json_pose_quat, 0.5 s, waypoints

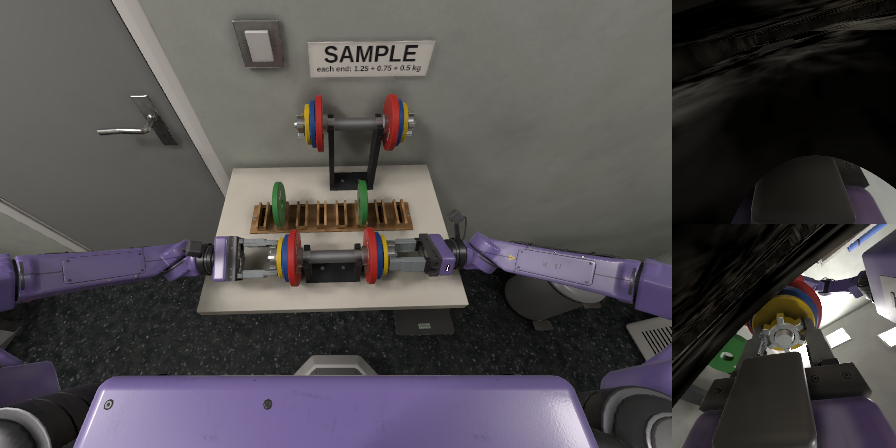R 373 -123 917, -3 100 0, -89 -2 45, 54. L 366 137 917, 2 -100 0, 92 2 39, 54. Base. Head 0 57. Camera 120 0 1440, 54 0 -84, 0 -100 0
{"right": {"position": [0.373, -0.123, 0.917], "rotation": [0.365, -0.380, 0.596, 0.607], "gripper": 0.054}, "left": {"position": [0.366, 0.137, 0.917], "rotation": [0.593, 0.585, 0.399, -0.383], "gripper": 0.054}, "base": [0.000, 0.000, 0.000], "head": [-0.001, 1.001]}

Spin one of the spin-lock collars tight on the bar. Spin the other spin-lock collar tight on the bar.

{"right": {"position": [0.373, -0.121, 0.917], "rotation": [0.023, -0.040, 0.705, 0.707], "gripper": 0.044}, "left": {"rotation": [0.705, 0.703, 0.078, -0.061], "gripper": 0.045}}
